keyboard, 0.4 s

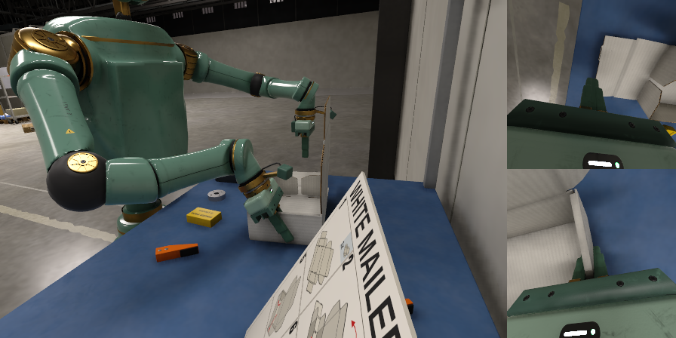R 55 353 562, 50 85 -15, -29 0 -96, 9. L 161 286 957, -1 100 0, -34 0 -94, 0. Base. Camera 377, -2 33 94, 100 6 0

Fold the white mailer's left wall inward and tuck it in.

R> x9 L> d1 f22 w4 q2
